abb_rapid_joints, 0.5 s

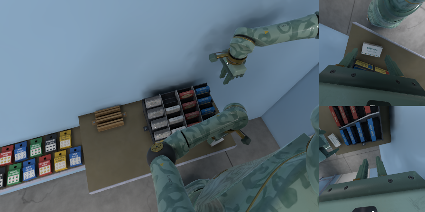R joints 118 47 -127 109 -102 80 -44, 436 -251 195, 1 0 -100, 97 -25 1, 23. L joints 57 -10 -90 90 93 -117 -46, 270 -131 51, 1 -1 -100, 4 100 -1, 80. Torso joints 445. Base. Camera 158 265 869, 40 -28 -87, -53 -85 3
T_ROB_R: MoveAbsJ [118.0,46.9,-127.1,109.1,-102.1,80.0,-43.5], vmax, fine, tool0;
T_ROB_R: g_MoveTo 23.2;
T_ROB_L: MoveAbsJ [56.7,-9.7,-89.7,89.9,92.7,-117.1,-45.5], vmax, fine, tool0;
T_ROB_L: g_MoveTo 79.7;
Set_torso [444.8];
Set_base [0.0,0.0,0.0];

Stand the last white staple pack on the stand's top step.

T_ROB_L: MoveAbsJ [52.9,-9.7,-91.1,85.5,86.0,-112.0,-51.1], vmax, fine, tool0;
